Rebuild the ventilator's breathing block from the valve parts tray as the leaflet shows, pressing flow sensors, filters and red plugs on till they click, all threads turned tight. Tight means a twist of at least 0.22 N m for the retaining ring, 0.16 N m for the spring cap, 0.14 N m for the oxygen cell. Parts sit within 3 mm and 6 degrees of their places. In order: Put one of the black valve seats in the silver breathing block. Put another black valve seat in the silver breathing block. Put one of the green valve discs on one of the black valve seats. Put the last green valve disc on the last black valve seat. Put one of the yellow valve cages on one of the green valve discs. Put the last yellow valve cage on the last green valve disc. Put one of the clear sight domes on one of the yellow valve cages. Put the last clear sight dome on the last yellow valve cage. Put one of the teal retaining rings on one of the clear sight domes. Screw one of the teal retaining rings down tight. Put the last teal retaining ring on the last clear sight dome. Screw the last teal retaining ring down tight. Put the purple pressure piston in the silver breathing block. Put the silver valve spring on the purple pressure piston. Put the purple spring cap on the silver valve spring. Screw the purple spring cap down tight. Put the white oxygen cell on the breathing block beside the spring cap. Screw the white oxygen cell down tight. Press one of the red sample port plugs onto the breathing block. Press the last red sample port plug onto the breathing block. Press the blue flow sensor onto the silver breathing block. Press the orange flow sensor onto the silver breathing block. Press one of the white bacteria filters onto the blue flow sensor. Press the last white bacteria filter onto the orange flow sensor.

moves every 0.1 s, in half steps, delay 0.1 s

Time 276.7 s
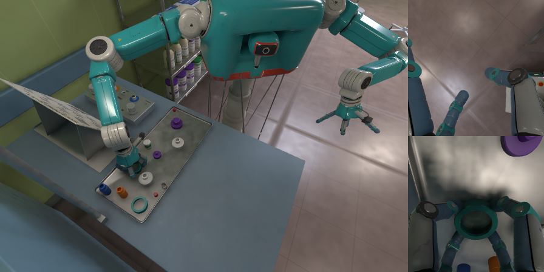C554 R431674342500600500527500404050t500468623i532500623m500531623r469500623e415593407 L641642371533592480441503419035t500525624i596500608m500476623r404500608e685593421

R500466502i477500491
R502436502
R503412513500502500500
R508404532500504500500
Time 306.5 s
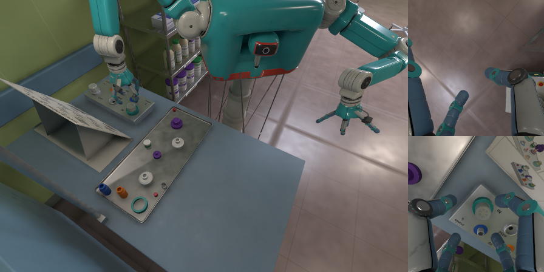C554 R425634399500600500414499551068t500459623i541500623m500540623r459500623e437516429 L641642371533592479441503419035t500525624i596500608m500476623r404500608e685593421

R534496446498462498500
R530498445500462500500e479522485
R528498444500462500500e472530488
R526498442498462500500e470532486
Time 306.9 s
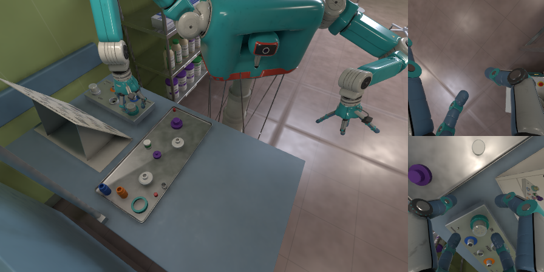C554 R432633387500600501403500524068t500459623i541500623m500540623r459500623e432520426 L641642371533592480441503419035t500525624i596500608m500476623r404500608e685593421

R526498442498460500500
R524498442498460500500
R520498441500462500500
R518498440500462500500
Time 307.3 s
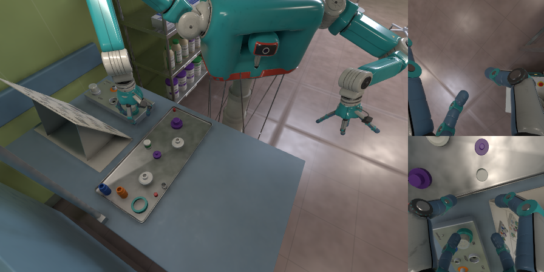C554 R438633374500600500400500494068t500459623i541500623m500540623r459500623e426528422 L641642371533592479441503419035t500525624i596500608m500476623r404500608e685593421

R516498440498462500500
R516498440498462500500
R517498438500460500500
R515498438498460500500
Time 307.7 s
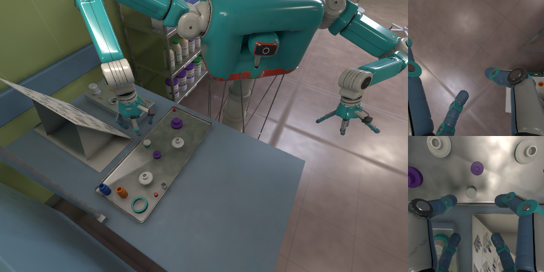C554 R442634361500600500406500466068t500459623i541500623m500540623r459500623e417545417 L641642371533592479441503419035t500525624i596500608m500476623r404500608e685593421

R513496437498462502500
R511496439498462502500
R511498437498460500500
R509498437500460500500
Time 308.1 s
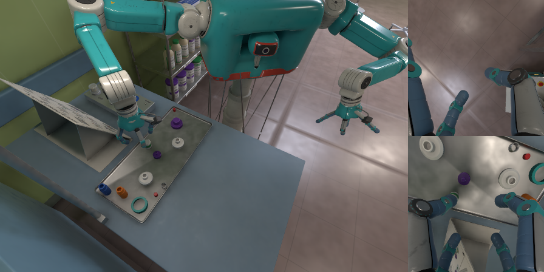C554 R444634347500600500420500440068t500459623i541500623m500540623r459500623e412570410 L641642371533592479441503419035t500525624i596500608m500476623r404500608e685593421

R509498438500462502500
R505498436500462502500
R503496435498462502500
R501496437498462500500
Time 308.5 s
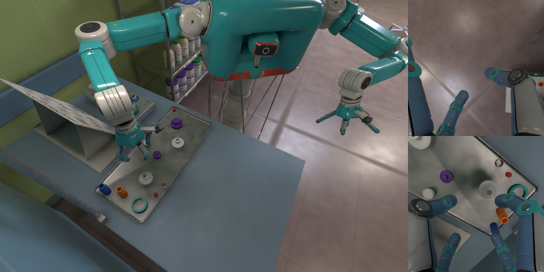C554 R446634333500600501440501420068t500459623i541500623m500540623r459500623e418582398 L641642371533592479441503419035t500525624i596500608m500476623r404500608e685593421

R498498438498460500500
R496502438498460502500
R494506438498460502500
R496516442500462502500
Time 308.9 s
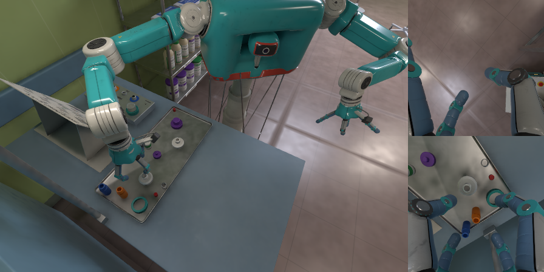C554 R445634319500600500466500406068t500459623i541500623m500540623r459500623e426586387 L641642371533592479441503419035t500525624i596500608m500476623r404500608e685593421

R496526448500462502500
R497538456498460500500
R497548465498460500500
R497556477498462502500
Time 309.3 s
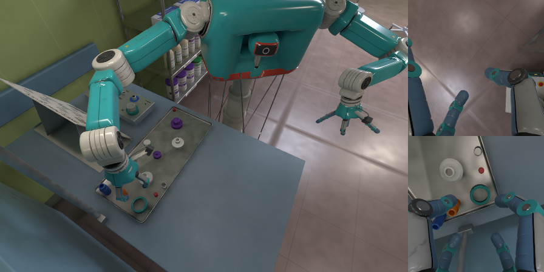C554 R444642308501600501495501400068t500459623i541500623m500540623r459500623e434590379 L641642371533592479441503419035t500525624i596500608m500476623r404500608e685593421

R499558487498462502500
R499558496498470500500
R498554500500482500500
R500534502500492502500
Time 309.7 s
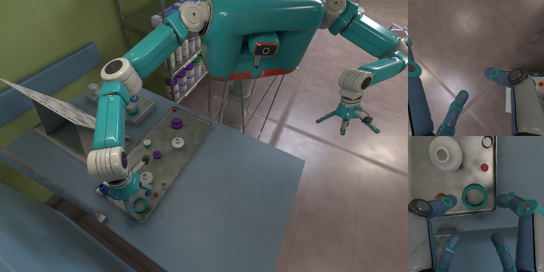C554 R444655306501600500519500402068t500459623i541500623m500540623r459500623e438596377 L641642371533592480441503419035t500525624i596500608m500476623r404500608e685593421

R502510502
hold
hold
R498518502
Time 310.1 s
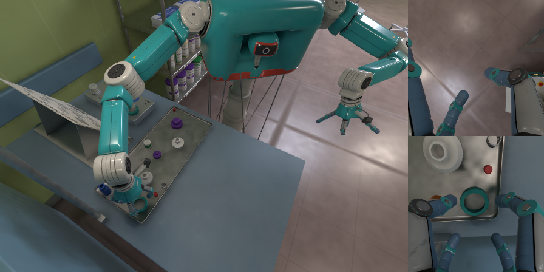C554 R444658306500600500521500402068t500459623i541500623m500540623r459500623e438596377 L641642371533592480441503419035t500525624i596500608m500476623r404500608e685593421

R496540501
R496554501
R496554501t500504500i497500500m500497500r503500500
R498546502i494500499m500494499r506500499
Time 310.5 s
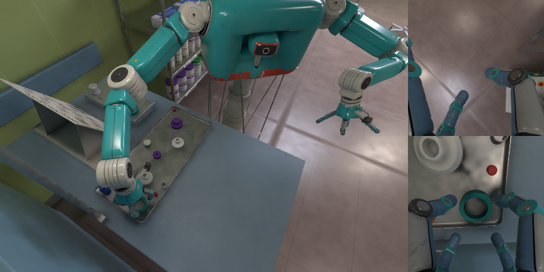C554 R443667306500600500521500402068t500459623i541500623m500540623r459500623e441601377 L641642371533592480441503419035t500525624i596500608m500476623r404500608e685593421

R500534502t500503500i497500500m500498500r503500500
R500518502t500505499i493500499m500493499r507500499
Rt500501500i501500500m500501500r500500501
Rt500499500m500501500
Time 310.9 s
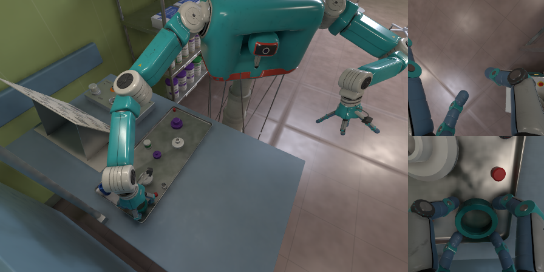C554 R443674306500600500521500402058t500464623i535500623m500535622r464500623e443603376 L641642371533592480441503419035t500525624i596500608m500476623r404500608e685593421

Rm500503501
Rt500504501i496500501m500497501r504500500
Rr506500500
Rt500505500i495500500m500495500
Rt500506500i494500500m500495500r506500500
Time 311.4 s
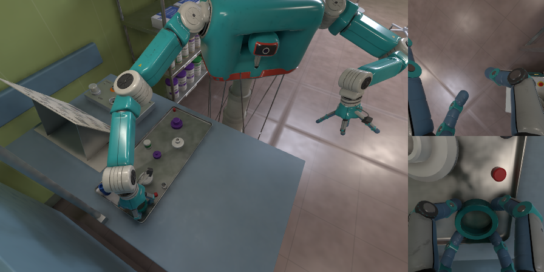C554 R443674306500600500521500402053t500468624i534500624m500534623r467500624e443603376 L641642371533592480441503419035t500525624i596500608m500476623r404500608e685593421

Rt500504499i495500499m500495499r505500499
Rt500510497i486500496m500486496r514500495
Rt500516494i477500491m500478492r523500491
Rt500517494i475500490m500475491r524500490
R500492500t500516494m500476491
R500466500
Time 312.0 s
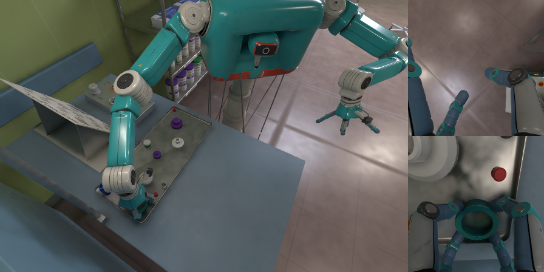C554 R443674306500600500521500402050t500469623i532500623m500533623r469500623e443603376 L641642371533592480441503419035t500525624i596500608m500476623r404500608e685593421

R501438506500498498500
R504424529500492498500
R510428559500486500500
R515448585500482500500
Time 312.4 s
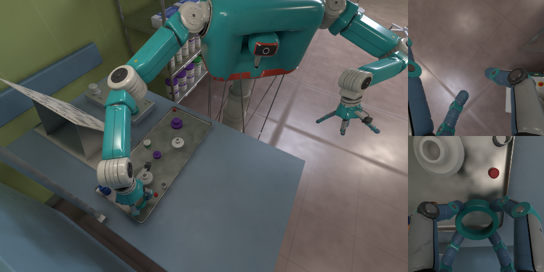C554 R444661310500600500525500403050t500469623i533500623m500533623r469500623e433598383 L641642371533592480441503419035t500525624i596500608m500476623r404500608e685593421

R520470602500478500500
R522484611500476498500
R524490613500476498500
R524492613500476498500
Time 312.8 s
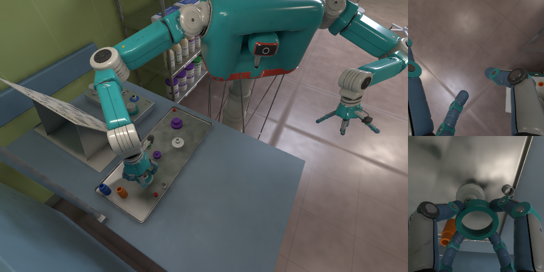C554 R448655331500600499541500409050t500469623i533500623m500533623r469500623e419591399 L641642371533592480441503419035t500525624i596500608m500476623r404500608e685593421

R522492613502476498500
R520490612502476498500e468428557
R514490611500476500500e475412554 Le500500500
R501490613500476500500
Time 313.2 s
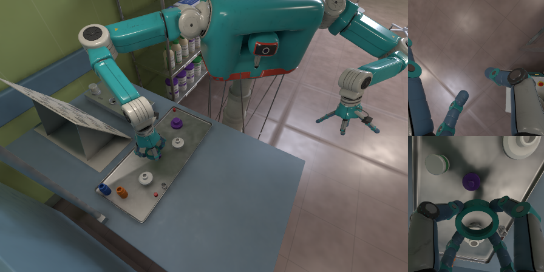C554 R453654355500600499556500417050t500469623i533500623m500533623r469500623e411576412 L641642371533592480441503419035t500525624i596500608m500476623r404500608e685593421

R490490610500476498500
R479490604502476498500
R470490598502478500500e558344496
R458490595500478500500i475501490r523501491
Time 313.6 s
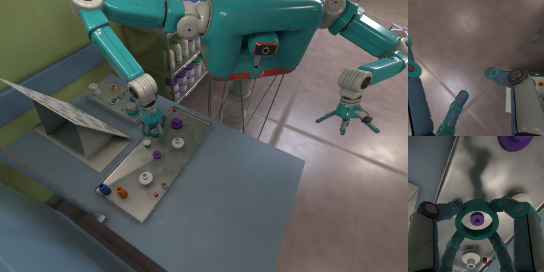C554 R450652378500600500571500429050t500469623i533500623m500533623r469500623e418544416 L641642371533592480441503419035t500525624i596500608m500476623r404500608e685592421

R450488594500478498500i475501490r523501491
R443488597500476498500i475501490r523501491
R444488595498476500500i476501490m501476490r523501491
R444488595500476500500i476502490m501476490r523502491
